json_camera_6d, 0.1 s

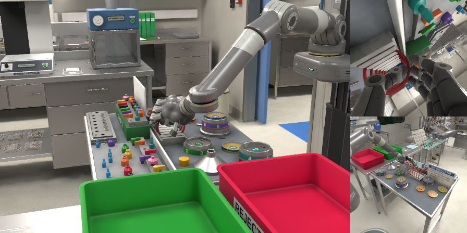R -52 11 1450, -51 24 82, -80 -48 -36, 3, tips 0 -14 176, 30 9 178, 0 12 179, -30 9 178. Base. Camera 539, -1 -95 -30
{"arm": {"position": [-0.052, 0.011, 1.450], "rotation": [-0.304, 0.845, -0.440, -0.804, -0.475, -0.358], "gripper": 0.003, "thumb": [0.000, -0.014, 0.176], "index": [0.030, 0.009, 0.178], "middle": [0.000, 0.012, 0.179], "ring": [-0.030, 0.009, 0.178]}, "base": [0.000, 0.000, 0.000]}

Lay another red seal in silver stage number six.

{"arm": {"position": [-0.052, 0.010, 1.450], "rotation": [-0.304, 0.845, -0.439, -0.804, -0.475, -0.358], "gripper": 0.000, "thumb": [0.000, -0.009, 0.173], "index": [0.030, 0.007, 0.176], "middle": [0.000, 0.008, 0.176], "ring": [-0.030, 0.007, 0.176]}, "base": [0.000, 0.000, 0.000]}
